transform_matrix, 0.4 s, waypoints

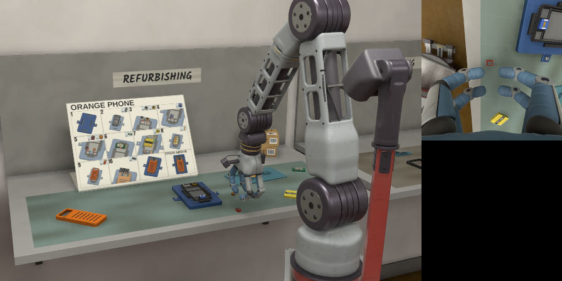R 542 -290 49, 10 -13 -99, 57 -80 17, 21, tips 18 -18 130, 18 18 130, -18 18 130, -18 -18 130. Base. Camera 437 1169 661, 14 -95 -29, -99 -14 1
matrix: 0.814 0.572 0.102 0.542 0.581 -0.803 -0.130 -0.290 0.007 0.165 -0.986 0.049; gripper: 0.021; thumb: 0.018 -0.018 0.130; index: 0.018 0.018 0.130; middle: -0.018 0.018 0.130; ring: -0.018 -0.018 0.130
base: 0.000 0.000 0.000

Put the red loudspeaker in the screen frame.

matrix: 0.844 0.527 0.098 0.536 0.536 -0.834 -0.129 -0.289 0.014 0.162 -0.987 0.041; thumb: 0.018 -0.019 0.130
